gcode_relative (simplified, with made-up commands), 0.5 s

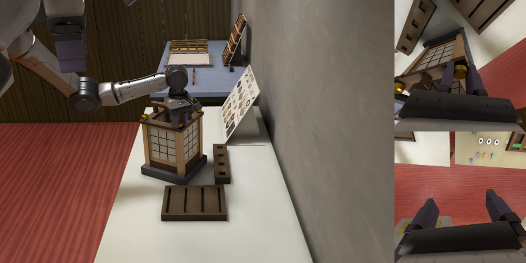R 319 -227 689, 0 0 -100, 9 -100 0, 94. L 542 369 267, -1 1 -100, -92 -40 0, 26. Base. Camera 435 -863 854, 12 88 -45, 99 -15 -2

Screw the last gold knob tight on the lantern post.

T2 G91 G1 X-0.1 Y0.1 Z0.0 A-0.2 B-0.4 C-47.8 S15.4
